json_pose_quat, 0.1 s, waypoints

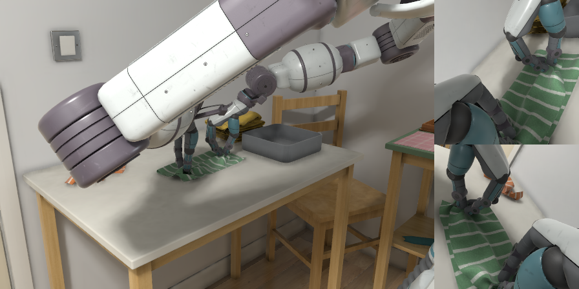R 642 -194 32, 0 0 -100, 79 61 0, 0, tips 22 51 152, 29 70 154, 5 68 153. L 639 -20 34, 1 0 -100, -81 59 -1, 0, tips 21 -52 151, 29 -69 154, 6 -67 152. Camera -117 753 439, 61 -73 -30, -77 -64 0
{"right": {"position": [0.642, -0.194, 0.032], "rotation": [0.003, 0.443, 0.897, 0.000], "gripper": 0.000, "thumb": [0.022, 0.051, 0.152], "index": [0.029, 0.070, 0.154], "middle": [0.005, 0.068, 0.153]}, "left": {"position": [0.639, -0.020, 0.034], "rotation": [0.004, -0.455, 0.890, -0.003], "gripper": 0.000, "thumb": [0.021, -0.052, 0.151], "index": [0.029, -0.069, 0.154], "middle": [0.006, -0.067, 0.152]}}

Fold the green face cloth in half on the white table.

{"right": {"rotation": [0.002, 0.443, 0.897, 0.000], "thumb": [0.023, 0.061, 0.148], "index": [0.029, 0.061, 0.151], "middle": [0.006, 0.067, 0.152]}, "left": {"position": [0.638, -0.020, 0.032], "rotation": [-0.002, -0.450, 0.893, 0.002], "thumb": [0.023, -0.063, 0.147], "index": [0.029, -0.060, 0.151], "middle": [0.006, -0.066, 0.152]}}
